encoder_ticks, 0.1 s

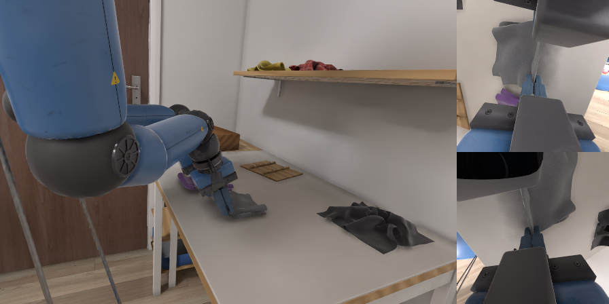R joints -52 4 89 -19 -78 -37, 408 83 33, 41 0 -91, 91 0 41, 6. L joints 8 -17 109 21 -72 -105, 408 189 34, 38 -28 -88, -92 1 -39, 6. Torso joints 704. Base. Camera 134 -460 336, 43 87 -25, 90 -42 8
1461,2094,3056,1831,1161,1631,6,2144,1853,3284,2282,1228,849,6,704,0,0,2048

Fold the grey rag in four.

1453,2088,3059,1834,1159,1639,2,2147,1842,3288,2282,1228,847,5,704,0,0,2048
